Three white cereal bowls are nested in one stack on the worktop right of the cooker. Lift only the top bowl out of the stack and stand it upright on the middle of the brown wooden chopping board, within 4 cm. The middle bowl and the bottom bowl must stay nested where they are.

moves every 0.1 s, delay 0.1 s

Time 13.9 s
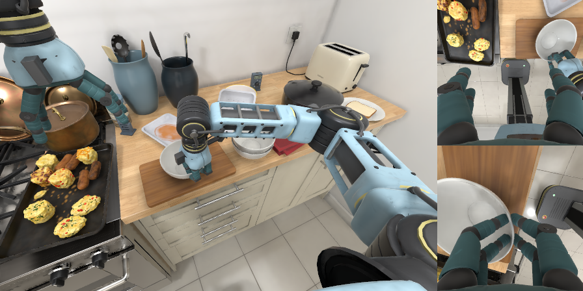C545 R483606333492599515558516420000t518492629i519506631m481507631r481493630e563562326 L438549318500600500591500541112t519566631i519434631m481434631r481566631e408507249

R500495498t500497500i500503500m500503500r500497500
R500490498t500495500i500505500m500505500r500495500
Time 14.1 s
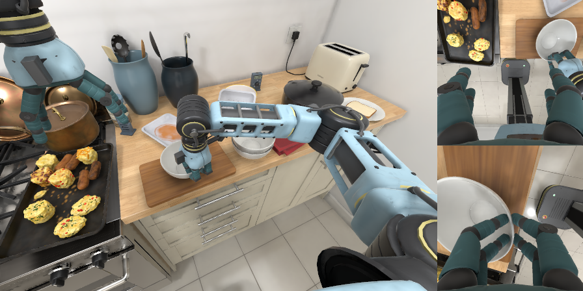C545 R483606333492599515558517420003t518490630i519509631m481509631r481491631e563561327 L438549318500600500591500541112t519566631i519434631m481434631r481566631e408507249

R501481497t500481501i500520499m500520499r500482500
R504469494t500471501i500535497m500535497r500471500
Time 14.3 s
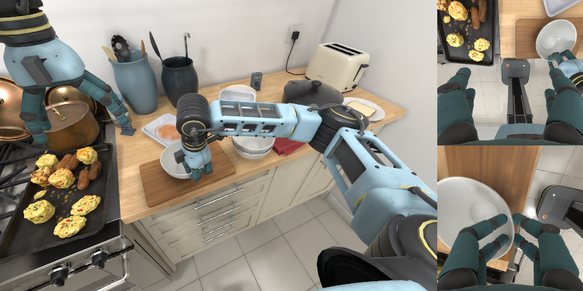C545 R483603333492599515558517420015t518484630i519515631m481515631r481486631e563560327 L438549318500600500591500541112t519566631i519434631m481434631r481566631e408507249

R508459489t500464501i500540498m500540498r500464500
R514456480t500463500i500538499m500538499r500461500
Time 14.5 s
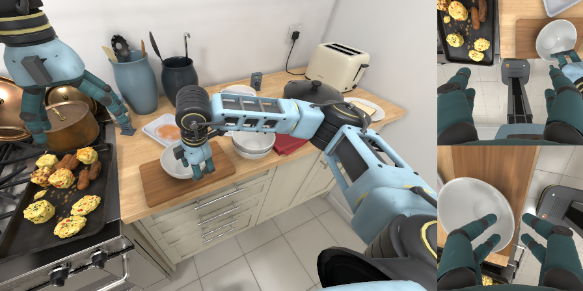C545 R484597332492599515558517421061t518461631i519539631m481539631r481465632e563558327 L438549318500600500591500541112t519566631i519434631m481434631r481566631e408507249

R519458473t500476501i500525501m500525501r500470500e512473500
R520467471t500485499i500516500m500516500r500480499e514476498
